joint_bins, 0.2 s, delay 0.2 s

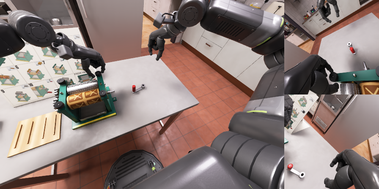R joints 139 64 -111 112 89 -69 40, 504 -276 1011, -1 0 -100, 99 16 -1, 21, tips 15 22 124, 15 72 125, 6 44 74, -10 40 66, -21 39 59. L joints 115 28 -96 90 107 -54 -5, 533 -1 956, 0 0 -100, -41 91 0, 19, tips 15 -23 124, 15 -70 126, 7 -44 74, -10 -40 66, -21 -39 59. Torso joints 189. Base. Camera 143 -34 1263, 52 -29 -80, -40 -91 6

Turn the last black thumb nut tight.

128 128 128 128 128 128 128 55 128 128 128 128 128 128 128 128 128 128 128 128 128 128 128 128 128 128 128 128 128 128 0 129 120 125 129 137 125 128 128 128 128 128 128 128 128 128 128 128 128 128
